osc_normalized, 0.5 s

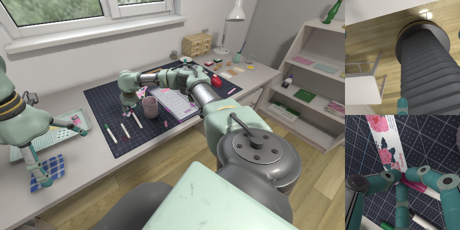R 648 -399 51, 35 -11 -93, -86 35 -36, 10, tips 0 -11 146, 12 6 145, -12 7 146. L 451 -29 268, 0 0 -100, 0 -100 0, 142, tips 0 82 147, 71 -41 147, -71 -41 147. Camera 77 -66 613, 44 -55 -71, -78 -62 0

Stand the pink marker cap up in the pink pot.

[-0.037, 0.065, 0.240, -0.133, -0.513, 0.019, 1.00, 0.000, 0.000, 0.000, 0.000, 0.000, 0.000, 0.000, 0.000, 0.000, 0.003, -0.001, 0.000, 0.000, 0.000, 0.000, -1.00, 0.000, 0.000, 0.000, 0.000, 0.000, 0.000, 0.000, 0.000, 0.000]
